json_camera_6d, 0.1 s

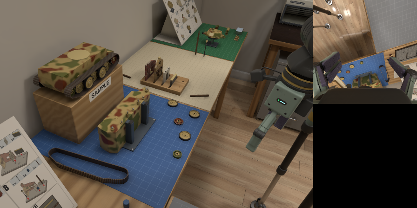R 244 73 572, -18 77 61, -67 36 -65, 120. Base. Camera 667, 4 -78 -63
{"arm": {"position": [0.244, 0.073, 0.572], "rotation": [0.716, 0.532, -0.453, -0.674, 0.356, -0.647], "gripper": 0.120}, "base": [0.000, 0.000, 0.000]}

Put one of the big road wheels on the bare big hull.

{"arm": {"position": [0.239, 0.070, 0.578], "rotation": [0.707, 0.547, -0.448, -0.678, 0.343, -0.650], "gripper": 0.120}, "base": [0.000, 0.000, 0.000]}
